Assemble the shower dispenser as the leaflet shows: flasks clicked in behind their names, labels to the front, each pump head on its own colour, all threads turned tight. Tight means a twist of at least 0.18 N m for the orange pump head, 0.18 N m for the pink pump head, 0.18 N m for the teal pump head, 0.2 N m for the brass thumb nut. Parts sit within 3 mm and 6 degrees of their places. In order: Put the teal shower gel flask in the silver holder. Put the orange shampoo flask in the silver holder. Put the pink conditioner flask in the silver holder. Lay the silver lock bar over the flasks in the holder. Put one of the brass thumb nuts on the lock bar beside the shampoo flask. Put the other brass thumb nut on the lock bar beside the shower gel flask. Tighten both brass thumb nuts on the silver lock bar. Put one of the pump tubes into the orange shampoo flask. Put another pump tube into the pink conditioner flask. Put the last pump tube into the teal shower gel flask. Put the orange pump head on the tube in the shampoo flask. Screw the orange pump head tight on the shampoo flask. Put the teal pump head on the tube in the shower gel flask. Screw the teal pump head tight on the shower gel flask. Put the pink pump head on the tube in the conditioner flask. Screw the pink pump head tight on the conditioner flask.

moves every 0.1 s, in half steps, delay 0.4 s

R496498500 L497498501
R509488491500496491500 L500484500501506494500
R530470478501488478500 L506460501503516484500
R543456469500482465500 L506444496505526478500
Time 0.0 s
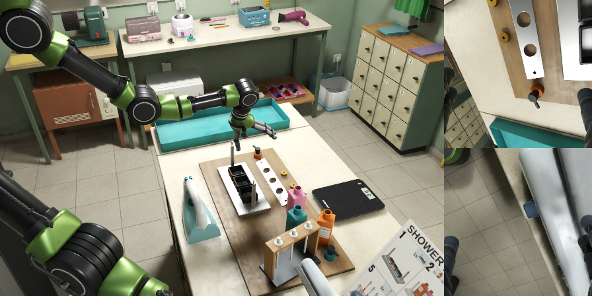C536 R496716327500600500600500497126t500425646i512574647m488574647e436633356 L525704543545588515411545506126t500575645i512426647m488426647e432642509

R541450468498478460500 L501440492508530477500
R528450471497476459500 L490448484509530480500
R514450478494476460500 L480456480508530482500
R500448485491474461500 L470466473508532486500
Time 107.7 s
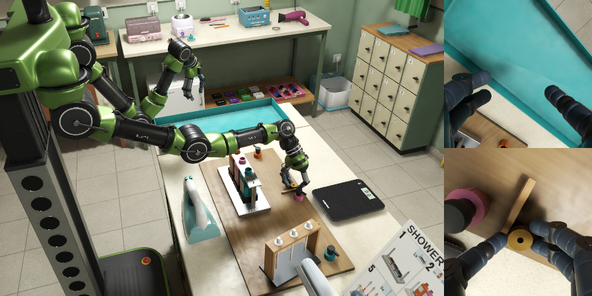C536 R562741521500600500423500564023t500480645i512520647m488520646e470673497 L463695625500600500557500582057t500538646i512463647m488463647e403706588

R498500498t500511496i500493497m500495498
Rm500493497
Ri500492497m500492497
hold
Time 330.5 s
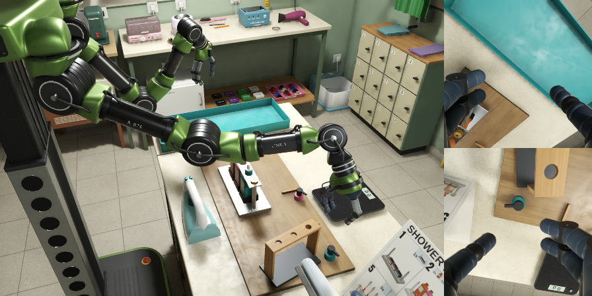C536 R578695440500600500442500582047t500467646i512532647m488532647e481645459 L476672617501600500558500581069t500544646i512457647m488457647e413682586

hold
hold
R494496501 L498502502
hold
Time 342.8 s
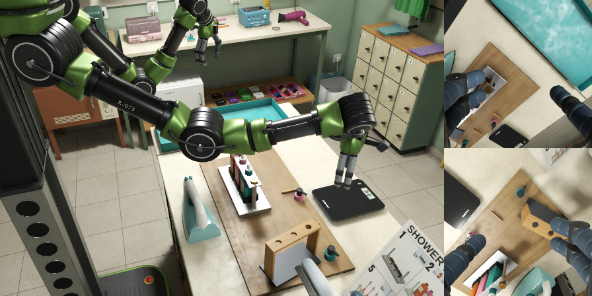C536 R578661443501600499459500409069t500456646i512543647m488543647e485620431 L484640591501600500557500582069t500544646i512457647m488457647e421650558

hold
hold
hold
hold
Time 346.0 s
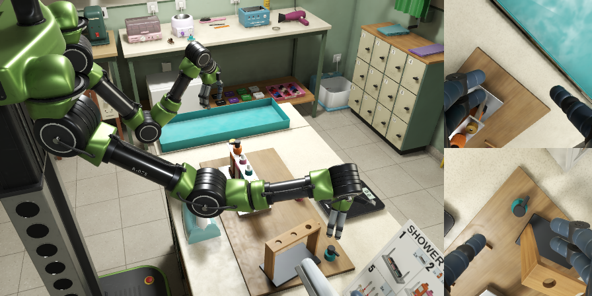C536 R579708441500600500459500409069t500456646i512543647m488543647e485664431 L484686589501600500557500582069t500544646i512457647m488457647e420694557

R498550502e504548501 L498552500e502552500
R496546501e504548501 L498548500e506550501
R496538501e504546501 L498540502e509546504
R496530499e504536501 L498530502e509536504
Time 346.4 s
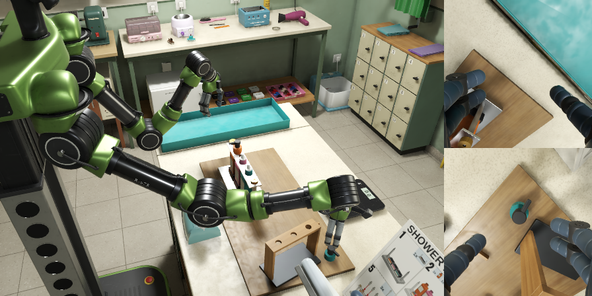C536 R579717441500600500459500409069t500456646i512543647m488543647e485673430 L484695589501600500557500582069t500544646i512457647m488457647e420703557

R498518500e504520501 L498518502e508524502
hold
hold
hold
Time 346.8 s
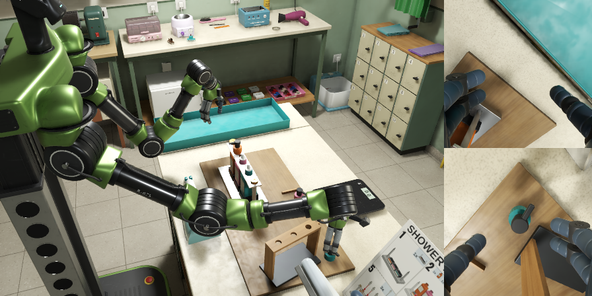C536 R578725441500600500459500409069t500456646i512543647m488543647e485682430 L484703589501600500557500582069t500544646i512457647m488457647e420712557

R496518501
R496536501
R496552501
R496556501
R496556501500502500500
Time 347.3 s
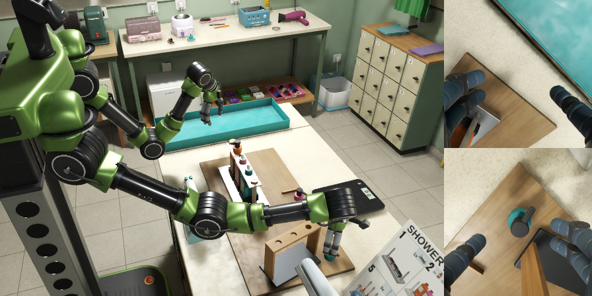C536 R579727441500600500459500409069t500456646i512543647m488543647e486685430 L484705589501600500557500582069t500544646i512457647m488457647e421715557

R496552501
R496534501
hold
R498504502
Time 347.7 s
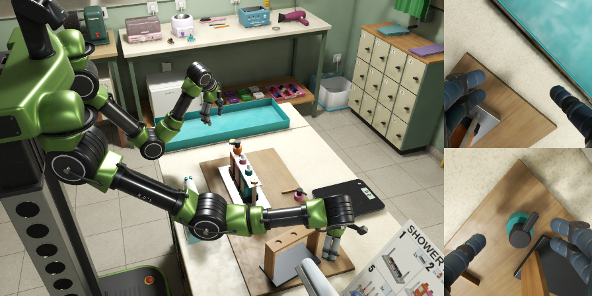C536 R578734441500600500459500409069t500456646i512543647m488543647e485686431 L484705589501600500557500582069t500544646i512457647m488457647e421715557

hold
hold
hold
Rt500505500i500495500m500495500
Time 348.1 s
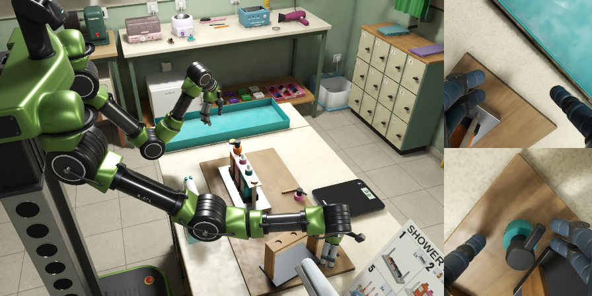C536 R578741441500600500458500409069t500456646i512543647m488543647e484687431 L484705589501600500557500582069t500544646i512457647m488457647e421715557

hold
Rt500505500
Rt500505500i500495500m500495500
Rt500505500i500495500m500495500
Rt500505500i500495500m500495500
Rt500505500i500495500m500495500
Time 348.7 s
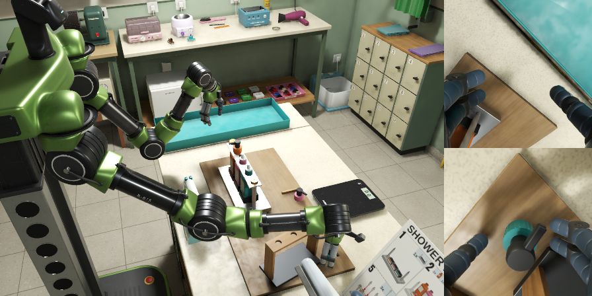C536 R578741441500600500458500409065t500459646i512541647m488542647e484687431 L484705589501600500557500582069t500544646i512457647m488457647e421715557

Rt500505500i500495500m500495500
Rt500505500i500495500m500499500
Rt500505500i500495500
Rt500505500i500495500
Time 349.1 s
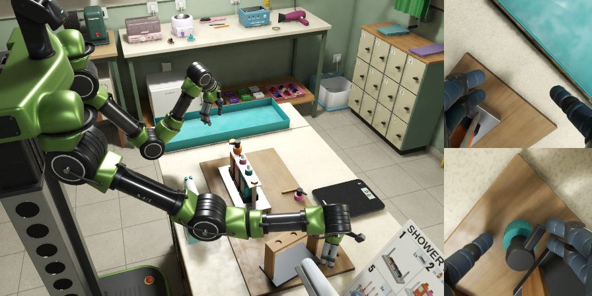C536 R578741441500600500458500409056t500464646i512537647m488539647e484687431 L484705589501600500557500582069t500544646i512457647m488457647e421715557

Rt500505500i500495500
Rt500506500i500495500
Rt500506500i500495500
Rt500506500i500494500
Rt500506500i500494500
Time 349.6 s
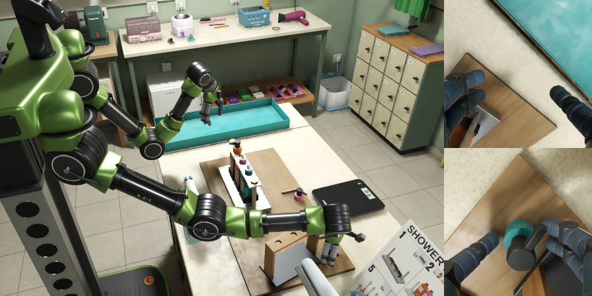C536 R578741441500600500458500409046t500471646i512532647m488538647e484687431 L484705589501600500557500582069t500544646i512457647m488457647e421715557

Rt500506500i500494500m500500499
Rt500507500i500494500m500500499
Rt500503499i500499500m500499500
Rt500506497i500497498m500495500
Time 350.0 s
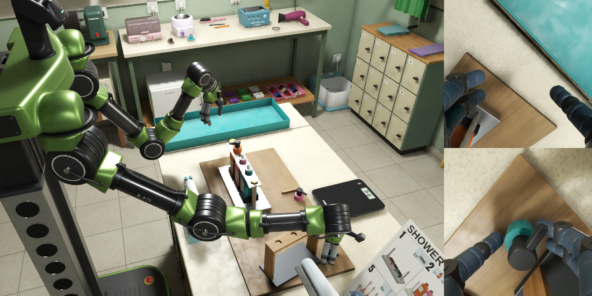C536 R578741441500600500458500409039t500476646i512526647m488538647e484687431 L484705589501600500557500582069t500544646i512457647m488457647e421715557

hold
Rt500506498i500495499m500495500
Rm500497500
hold
hold
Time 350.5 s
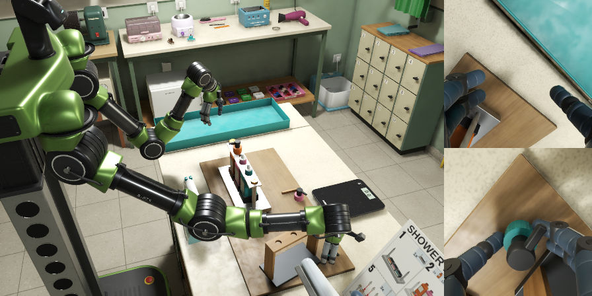C536 R578741441501600500458500409035t500479646i512523647m488538646e484687431 L484705590501600500557500582069t500544646i512457647m488457647e421715557

hold
R496496501 L498494500
R496488501e504482501 L498486500e500486500
R496476501e504470501 L498474500e500474500
R496460501i500492498e504454501 L496464501e498462500
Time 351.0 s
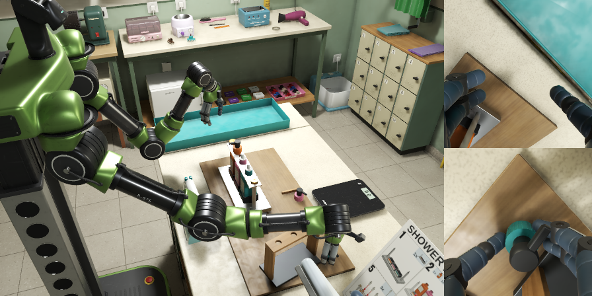C536 R578741441500600500458500409032t500480645i512523647m488535646e484687431 L484705589501600500557500582069t500544646i512457647m488457647e421715557

R496450501t500502500i500493498e504446501 L496454501e500454500
R496440499e504440501 L496444501e504446501
R498432500e506438501 L498434502e510440502
R498432500t500504499i500494498e506438501 L498434500e510440502
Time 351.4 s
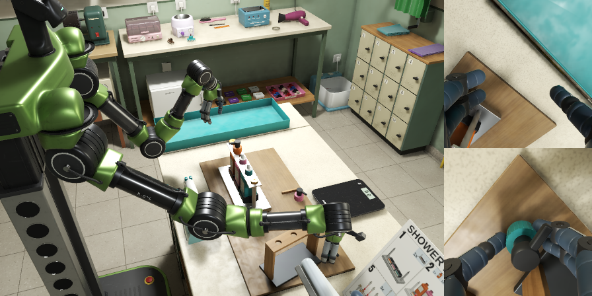C536 R578739441500600500458500409031t500481645i512524647m488534646e484686431 L485702589500600500557500582069t500544646i512457647m488457647e421713557

R498438500e506438501 L498440500e506442501
R498440502e504438501 L498440500e504444501
R496440501e504440501 L498442502e504444501
R496442501e504440501 L498444502e502444500
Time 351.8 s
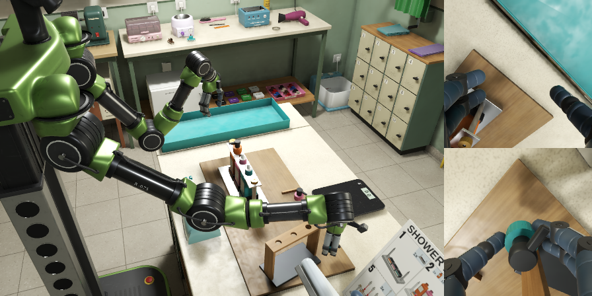C536 R578729441500600500458500409032t500480646i512523647m488534646e484677431 L484692589501600500557500582069t500544646i512457647m488457647e421705558

R496444501e504440501 L498446502e500446500
R496444499e504438501 L498446502e502444500
R498444500e506438501 L498446502e500446500
R498444500e506438501 L496444501e502446500
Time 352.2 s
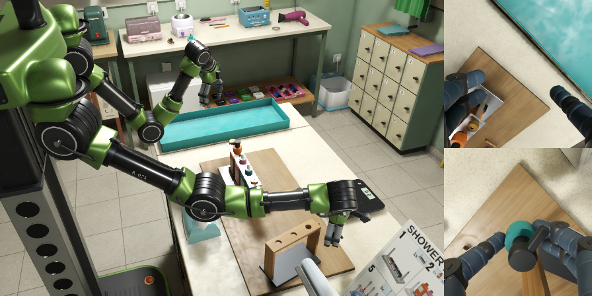C536 R578719441500600500458500409032t500480646i512523647m488534646e484668431 L484682589501600500557500582069t500544646i512457647m488457647e422695558

R498446502e504440501 L496446499e502446500
R496444501e504440501 L496446499e502446500
R496442501e504440501 L498444500e502444500
R496440501e504438501 L498444502e502444500
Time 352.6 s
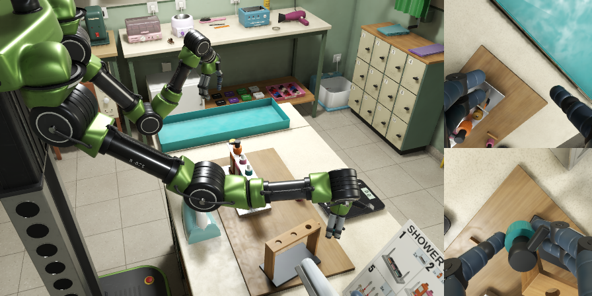C536 R578710441500600500458500409032t500480646i512523647m488534646e484659431 L484673589500600500557500582069t500544646i512457647m488457647e422686558

R496442501e504438501 L498444502e502444500
R496444501e504438501 L498446502e502444500
R496444501e506438501 L498444502e502444500
R496444499e506438501 L496444499e502444500
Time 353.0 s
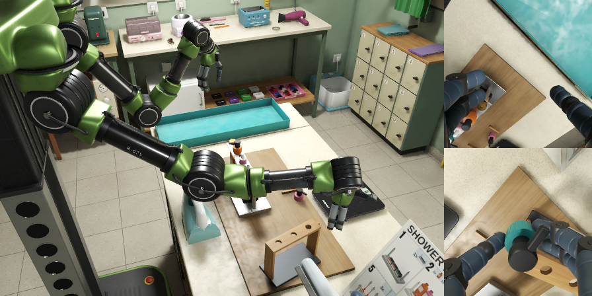C536 R578701441500600500458500409032t500480646i512523647m488534646e484650431 L484664589501600500557500582069t500544646i512457647m488457647e422677558

R498444500e506438501 L496446499e502444500
R498444500e506438501 L496446499e502446500
R496444501e506440501 L498448502e502446500
R496446501e504440501 L498448502e500446500
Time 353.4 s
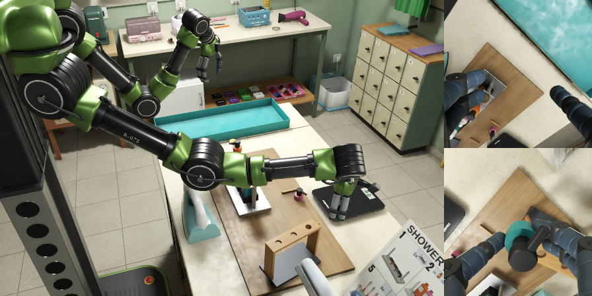C536 R578691441500600500458500409032t500480646i512523647m488534646e484640431 L484655589500600500557500582069t500544646i512457647m488457647e422667558

R496454501e504440501 L498454502e496448499
R496462501e506446501 L496462501e494456499
R496472501e506460501 L496474501e496470499
hold
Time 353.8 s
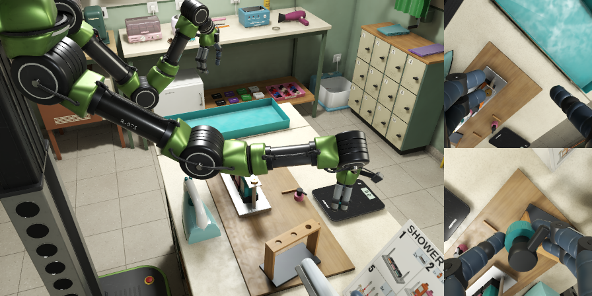C536 R578682441500600500458500409032t500480646i512523647m488534646e484631431 L484646589500600500557500582069t500544646i512457647m488457647e422658558

hold
hold
hold
R488498509500478500500
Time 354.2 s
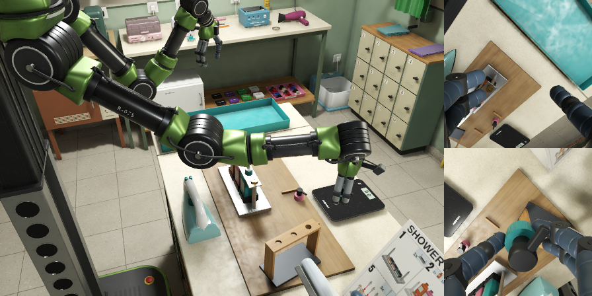C536 R578676441500600500458500409032t500480646i512523647m488534646e484623431 L484640589501600500557500582069t500544646i512457647m488457647e421651557

R477500519500458500500
R469504528500438500500
R466504533500430500500
R465504535500426500500
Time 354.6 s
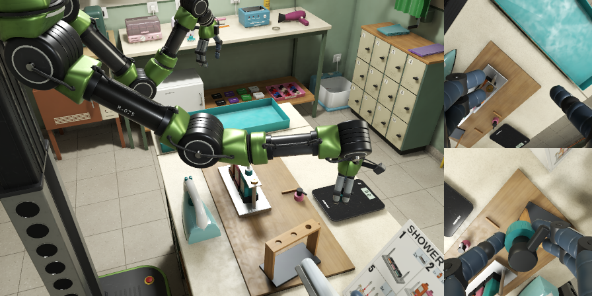C536 R578676441500600500458500409032t500480646i512523647m488534646e484622431 L484640589500600500557500582069t500544646i512457647m488457647e421650557

R463504537500424500500
R463506535501424496500
R464506533500426492500
R462504530499432479500
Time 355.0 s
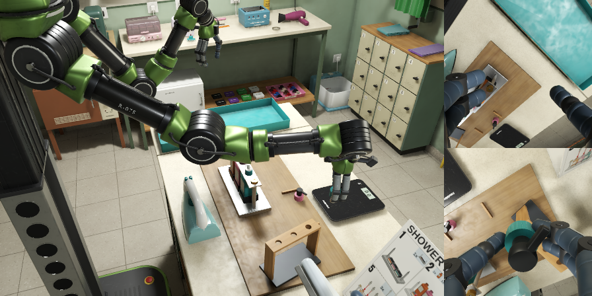C536 R574677445500600500492500400032t500480646i512523647m488534646e485621432 L484640589501600500557500582069t500544646i512457647m488457647e421650557

R463504528497436467500
R463504526498440456500
R463506526496440454500
R465506527492442453500
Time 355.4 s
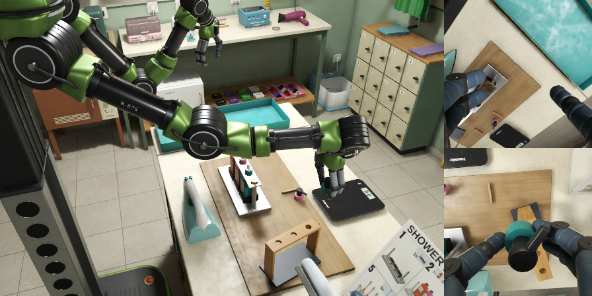C536 R569679451504600500536499407032t500480646i512523647m488534646e486620435 L484640589500600500557500582069t500544646i512457647m488457647e421650557

R465506527488444452500
R467506529484442453500
R465508529479442456500
R464508531474440461500 L498498500
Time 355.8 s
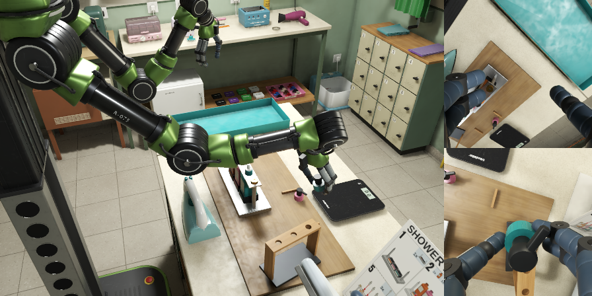C536 R564680456528596504564484425032t500480646i512523647m488534646e475634438 L484640589501600500557500582069t500544646i512457647m488457647e421650557

R464508533471438467500
R464508533467438472500
R464508533465438475500
R464508533462438479500
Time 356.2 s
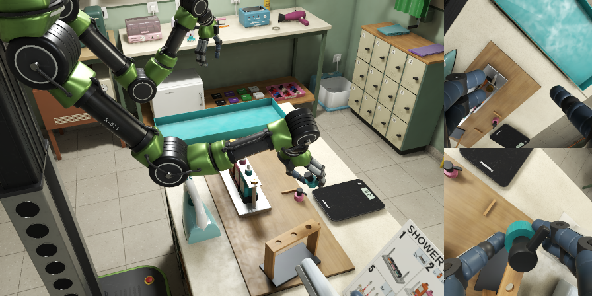C536 R559681461551586509578459453032t500480646i512523647m488534646e462645440 L484640590500600500557500582069t500544646i512457647m488457647e421650557

R464506533459438482500
R463506535456438486500
R463506535455440490500
R465506535456440494500
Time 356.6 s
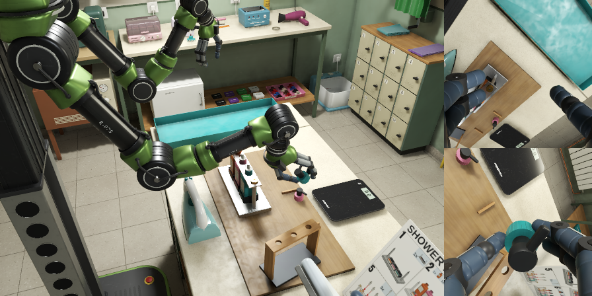C536 R554683466561578513580440492032t500480646i512523647m488534646e452651443 L484640589500600500557500582069t500544646i512457647m488457647e421650557

R466506533455440498500
R466508533456438502500
R466506533455438506500
R468506532457438511500
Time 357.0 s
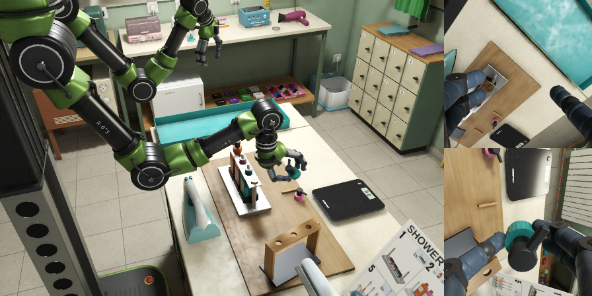C536 R548684472562577516569437535032t500480646i512523647m488534646e446654447 L484640589501600500557500582069t500544646i512457647m488457647e421650557

R470504532458438513500
R470504532461438518500
R471506530462438522500
R473504529465440529500
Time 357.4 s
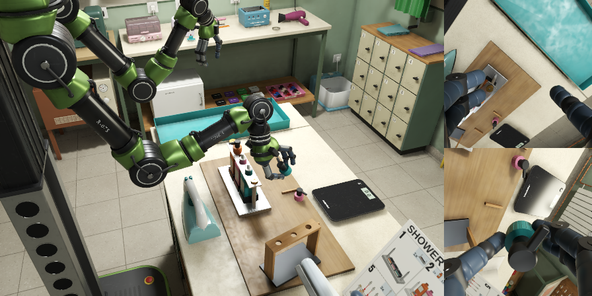C536 R542685478554582517550452572032t500480646i512523647m488534646e443655450 L484640590501600500557500582069t500544646i512457647m488457647e421650557

R475504529466440533500
R475504527469440536500
R475504527471440536500
R475504527475440537500
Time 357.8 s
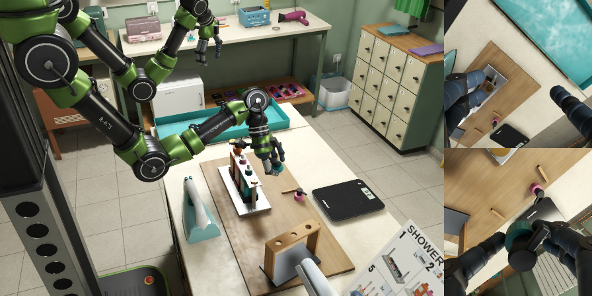C536 R537687483539591514523476594032t500480646i512523647m488534646e444654454 L484640590501600500557500582069t500544646i512457647m488457647e421650557

R475504529479438536500
R472504531484434525500
R468506532491430512500
R464506531497426503500
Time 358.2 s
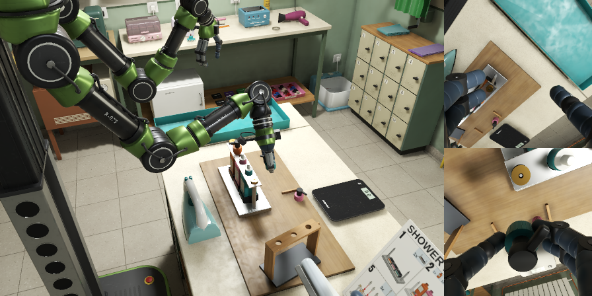C536 R533688488515599506491495600032t500480646i512523647m488534646e448650460 L484640590501600500557500582069t500544646i512457647m488457647e421650557

R464508531500424500500
R464506531500424498500
R466508531500424498500
R466508531500424500500
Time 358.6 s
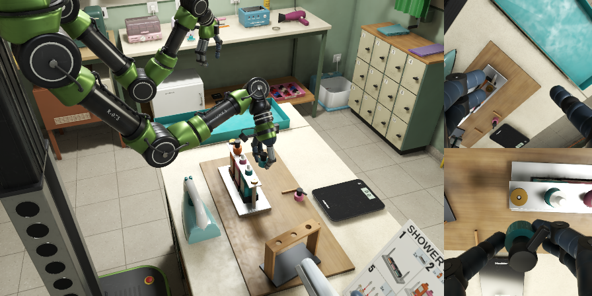C536 R528689494500600500454500589032t500480646i512523647m488534646e449649463 L484640590500600500557500582069t500544646i512457647m488457647e421650557

R466510531502426500500
R471520528502436500500
R477530521502450498500
R483526512500468498500
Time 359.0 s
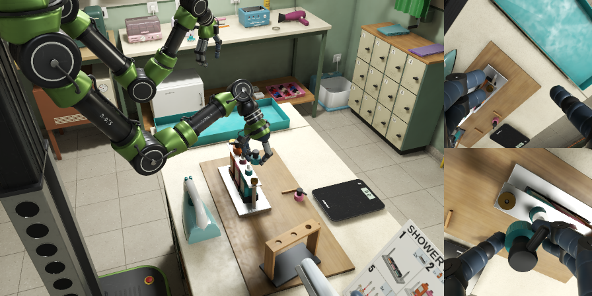C536 R522691499500600499420501560032t500480646i512523647m488534646e441654461 L484640590501600500557500582069t500544646i512457647m488457647e421650557

hold
R496504501
hold
hold
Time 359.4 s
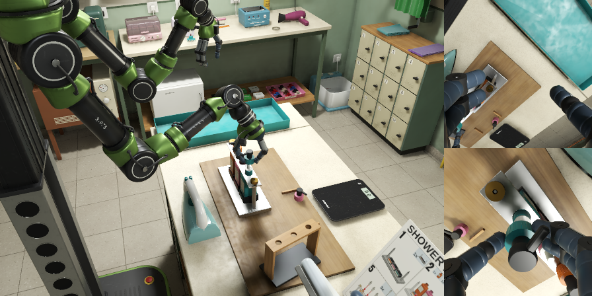C536 R518694504500600500404500528032t500480646i512523647m488534646e434657458 L484640590501600500557500582069t500544646i512457647m488457647e421650557

hold
hold
R499500496
R501500496
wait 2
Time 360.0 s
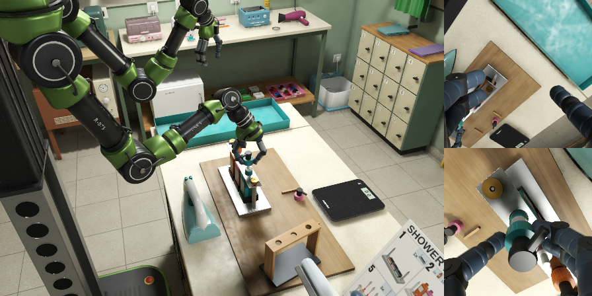C536 R518696505501600500403501524032t500480646i512523647m488534646e433657457 L484640590501600500557500582069t500544646i512457647m488457647e421650557

hold
hold
R498500498502498502500
R501504496503496503500
